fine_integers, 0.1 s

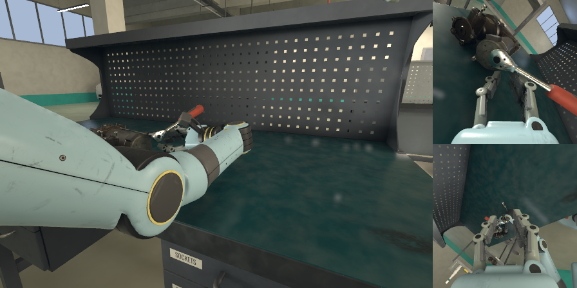R 700 -25 370, 28 40 -87, -69 -55 -47, 34. L 652 446 48, -2 99 -16, 74 12 67, 18. Head 26 16. Camera 166 41 214, 87 42 -27, 44 -90 0
70039,-2468,37034,-23961,10984,-1216,3398,65178,44568,4808,-8146,-18863,-15968,1830,4504,2714

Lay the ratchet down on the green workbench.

70011,-2466,37054,-23959,10982,-1224,3394,64726,44444,4124,-9305,-18434,-14798,1827,4505,2718
